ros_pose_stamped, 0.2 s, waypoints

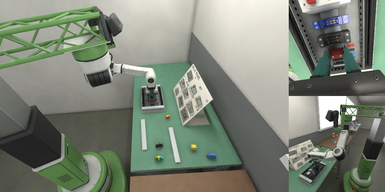R 669 176 49, 0 0 -100, 93 -37 0, 33. Base. Camera 336 -599 877, 24 69 -68, 91 -40 -9
pose: {position: {x: 0.6688, y: 0.1758, z: 0.0490}, orientation: {x: 0.829, y: 0.560, z: 0.000, w: 0.001}}
gripper: {position: 0.0331}
base: {forward: 0.0000, left: 0.0000, turn_left: 0.000}

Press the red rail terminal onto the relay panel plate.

pose: {position: {x: 0.6688, y: 0.1758, z: 0.0500}, orientation: {x: 0.829, y: 0.560, z: 0.000, w: 0.001}}
gripper: {position: 0.0437}
